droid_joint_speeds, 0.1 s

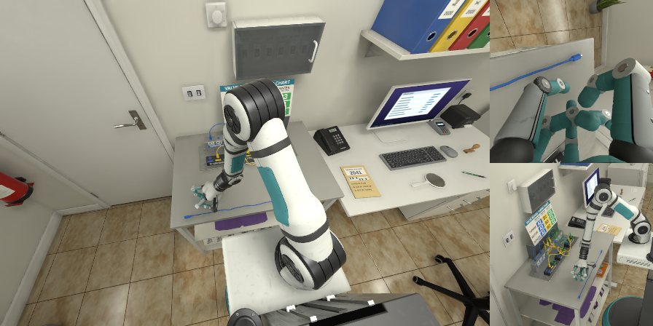R joints -22 40 129 98 37 -99, 407 305 927, 0 64 -77, 89 36 30, 27, tips 0 -17 145, 26 -8 108, 16 21 108, -12 16 147, 20 7 93. Torso joints 795. Base. Camera 14 174 1732, 58 -12 -81, -20 -98 0

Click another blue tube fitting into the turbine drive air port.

[-0.13, 0.33, -0.13, 0.15, 0.30, 0.11, 0.83, 0.000, 0.000, 0.000, 0.000, 0.000, 0.000, 0.000, 0.000, 0.000, 0.000, 0.000, 0.000, 0.000, 0.000, 0.000, 0.000, 0.000, 0.000, 0.00]
